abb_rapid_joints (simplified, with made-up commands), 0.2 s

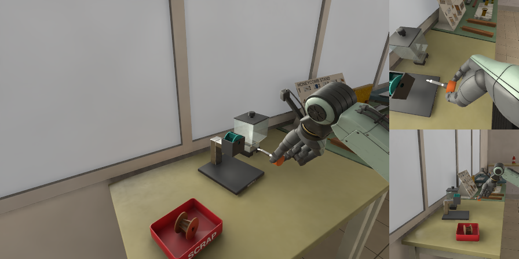R joints -13 -4 124 -23 -97 103, 531 35 903, 46 33 -82, 11 -94 -32, 17, tips 21 31 149, 22 80 150, 8 54 76, -14 52 67. Torso joints 677. Base. Camera 140 484 1260, 84 -36 -41, -41 -91 -5
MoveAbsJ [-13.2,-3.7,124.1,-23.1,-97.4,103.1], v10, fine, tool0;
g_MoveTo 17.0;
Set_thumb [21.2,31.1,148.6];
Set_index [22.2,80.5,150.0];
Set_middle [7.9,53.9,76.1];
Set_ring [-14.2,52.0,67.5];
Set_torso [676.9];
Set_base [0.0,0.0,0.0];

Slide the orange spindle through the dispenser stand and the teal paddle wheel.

MoveAbsJ [-9.5,-1.0,123.9,-13.7,-97.3,97.0], v200, fine, tool0;
g_MoveTo 1.8;
Set_thumb [24.5,59.2,139.5];
Set_index [25.0,52.9,140.4];
Set_middle [7.9,53.4,76.6];
Set_ring [-14.3,52.0,67.5];
Set_base [-0.1,0.0,0.0];
